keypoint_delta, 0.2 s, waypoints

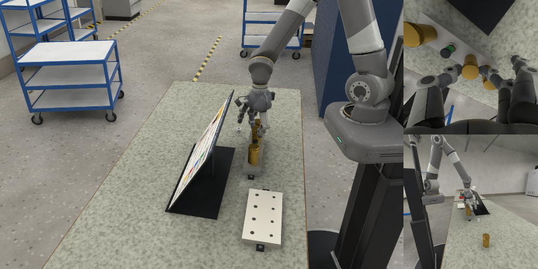R 208 739 1203, 0 100 0, -33 0 94, 33, tips 0 -30 175, 30 95 176, 0 27 178, -30 103 173. Base. Camera 854, -1 54 84, 100 2 0

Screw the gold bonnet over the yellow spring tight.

R501499500502500497497500505t500498500i500500500m500502500r500502499 B500500500
